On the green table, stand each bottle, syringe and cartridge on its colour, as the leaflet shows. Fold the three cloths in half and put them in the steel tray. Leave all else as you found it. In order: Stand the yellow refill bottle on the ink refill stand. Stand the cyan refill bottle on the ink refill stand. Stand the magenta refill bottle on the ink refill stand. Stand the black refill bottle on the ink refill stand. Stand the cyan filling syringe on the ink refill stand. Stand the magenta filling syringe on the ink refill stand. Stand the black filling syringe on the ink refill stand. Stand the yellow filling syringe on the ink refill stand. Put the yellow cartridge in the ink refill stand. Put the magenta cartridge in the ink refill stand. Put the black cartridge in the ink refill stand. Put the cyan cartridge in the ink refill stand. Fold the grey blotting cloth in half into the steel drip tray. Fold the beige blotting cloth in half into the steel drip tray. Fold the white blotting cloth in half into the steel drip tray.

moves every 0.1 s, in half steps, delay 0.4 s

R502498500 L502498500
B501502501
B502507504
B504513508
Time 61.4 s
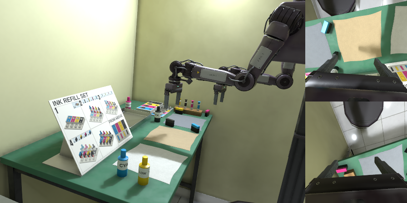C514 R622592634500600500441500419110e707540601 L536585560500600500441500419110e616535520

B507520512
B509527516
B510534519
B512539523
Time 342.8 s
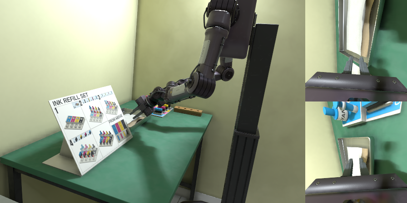C514 R500604612434571525566570474018e620537615 L482604562434571526566571475018e554537472

R508494497500500500540 L508492497500500500540
R513488494500500498540 L515486492500500498540
R523480489499500494540 L525480487497500494540
R532472484497500492540 L532472482497500490540
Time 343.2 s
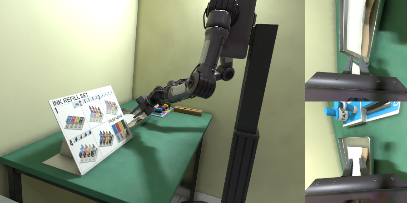C514 R501604612434571525566570474018e620537615 L482604562434571525566571475018e554537472

R544466480497500488540 L541464475497500488540
R552462478496500486540 L549462470495500489540e508488463
R557464473494500487540 L554464465494500487540e507486461
R559470473495500489540 L556470463494500487536e511486460
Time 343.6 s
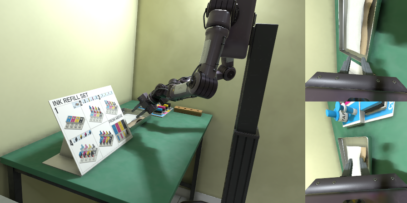C514 R505599610437574524569567473035e624535616 L486599560437574524569567474045e556537468

R561474472495500489531 L555474459495500489500e511484462
R561478472497500488500 L555478459495500489500e511482462
R553482473497500488500 L548482464497500488500e510484467
R544486479497502490500 L541486469497500490500
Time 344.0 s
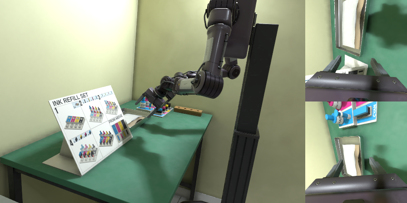C514 R518592604445581521575559471093e632532618 L498592552445581522575559471103e558534459

R533490486497500494500e510494501 L529490476497500494500
R519492492500500496500 L518494486
R510496497 L509498493498498498500
hold
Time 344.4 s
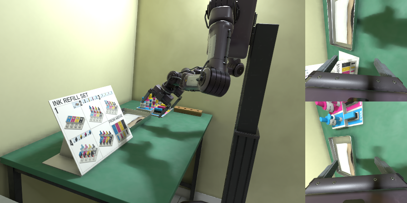C514 R529588599452585519580552469110e636529620 L508588544452586519580552469110e560530451

L500498502500500500500
hold
hold
hold
